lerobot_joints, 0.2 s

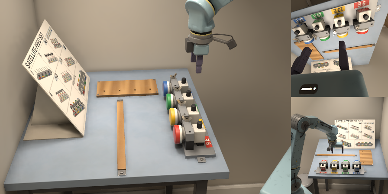R joints 1 15 6 114 -18 59 -52, 480 30 219, 0 0 -100, -67 75 0, 72. Torso joints 512. Base. Camera -3 929 692, 53 -69 -49, -80 -61 -1
{"j1.pos": 0.9, "j2.pos": 15.5, "j3.pos": 6.0, "j4.pos": 113.6, "j5.pos": -17.9, "j6.pos": 59.4, "j7.pos": -51.6, "grip.pos": 99, "t1.pos": 512.4, "forward.pos": 0.0, "left.pos": 0.0, "turn_left.pos": 0.0}

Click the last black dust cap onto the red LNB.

{"done": true}
